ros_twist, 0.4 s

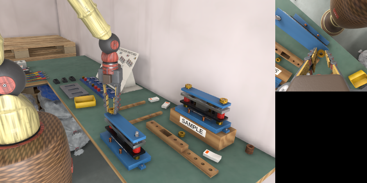R 386 115 153, 0 -1 -100, -86 51 -1, 30. Base. Camera 248 -696 570, 28 88 -38, 96 -29 2

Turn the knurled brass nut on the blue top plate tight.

twist: {linear: {x: -0.001, y: 0.001, z: -0.002}, angular: {x: 0.01, y: 0.00, z: -0.88}}
gripper: {position: 0.041}
cmd_vel: {linear: {x: 0.000, y: 0.000}, angular: {z: 0.000}}
